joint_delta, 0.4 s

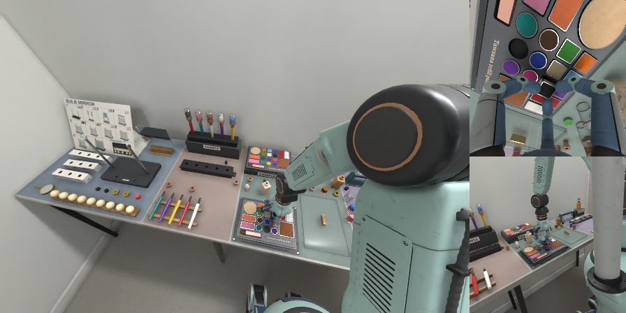R joints -15 26 129 -7 18 23, 340 98 33, 0 0 -100, 100 -1 0, 27, tips 0 -21 132, 19 11 132, -19 10 132. Torso joints 284. Base. Camera 49 225 713, 65 12 -75, 18 -98 0

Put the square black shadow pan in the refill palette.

R502506500505493494485t500501499i496498498m504498498 B500500500
